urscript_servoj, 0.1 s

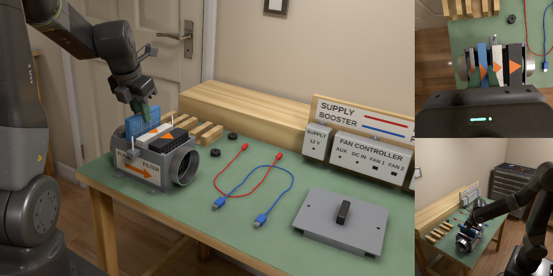R joints -26 16 107 -13 40 34, 479 95 158, 34 0 -94, 1 -100 0, 17. Torso joints 387. Base. Camera -202 -552 588, 74 48 -47, 56 -82 4
servoj([-0.4482, 0.2735, 1.8757, -0.2281, 0.6922, 0.5887])
rq_move(216)
set_torso([0.387])
set_base([0.000, 0.000, 0.0000])

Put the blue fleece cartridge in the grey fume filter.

servoj([-0.4469, 0.3256, 1.9189, -0.2572, 0.5984, 0.6248])
rq_move(255)
set_base([0.000, 0.000, 0.0002])
